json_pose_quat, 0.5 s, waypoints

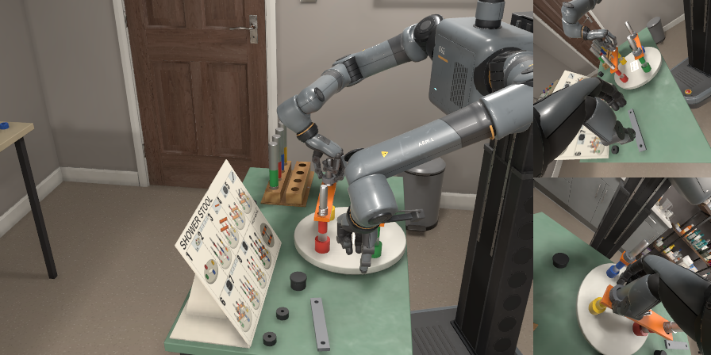R 426 -87 174, 0 1 -100, -92 39 0, 30, tips 16 25 123, 26 71 124, 6 72 124, -13 40 65. L 486 400 232, 0 0 -100, 0 100 0, 49, tips 17 -14 123, 27 -79 125, 6 -79 125, -13 -40 67. Base. Camera 800 1314 916, -12 -88 -46, -99 15 -3
{"right": {"position": [0.426, -0.087, 0.174], "rotation": [0.005, -0.551, 0.835, 0.004], "gripper": 0.030, "thumb": [0.016, 0.025, 0.123], "index": [0.026, 0.071, 0.124], "middle": [0.006, 0.072, 0.124], "ring": [-0.013, 0.040, 0.065]}, "left": {"position": [0.486, 0.400, 0.232], "rotation": [0.002, 0.001, 1.000, 0.001], "gripper": 0.049, "thumb": [0.017, -0.014, 0.123], "index": [0.027, -0.079, 0.125], "middle": [0.006, -0.079, 0.125], "ring": [-0.013, -0.040, 0.067]}, "base": [0.000, 0.000, 0.000]}

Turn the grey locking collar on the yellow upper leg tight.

{"right": {"position": [0.425, -0.086, 0.172], "rotation": [0.005, -0.168, 0.986, 0.005], "gripper": 0.014, "thumb": [0.021, 0.063, 0.108], "index": [0.024, 0.050, 0.118], "middle": [0.006, 0.050, 0.116], "ring": [-0.013, 0.040, 0.059]}, "left": {"index": [0.027, -0.080, 0.125]}}
